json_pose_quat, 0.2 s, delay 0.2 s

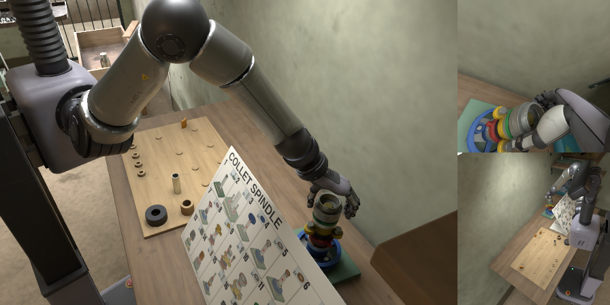R 414 -467 191, 0 -1 -100, 66 -75 1, 65, tips 12 0 105, 18 78 106, 3 78 105, -10 78 102. Base. Camera -54 -717 730, 48 62 -62, 79 -62 -1
{"arm": {"position": [0.414, -0.467, 0.191], "rotation": [0.006, 0.936, 0.353, -0.002], "gripper": 0.065, "thumb": [0.012, 0.000, 0.105], "index": [0.018, 0.078, 0.106], "middle": [0.003, 0.078, 0.105], "ring": [-0.010, 0.078, 0.102]}, "base": [0.000, 0.000, 0.000]}

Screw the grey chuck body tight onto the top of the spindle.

{"arm": {"position": [0.412, -0.466, 0.191], "rotation": [0.002, 0.642, 0.767, -0.001], "thumb": [0.012, 0.001, 0.105], "middle": [0.003, 0.079, 0.105]}}
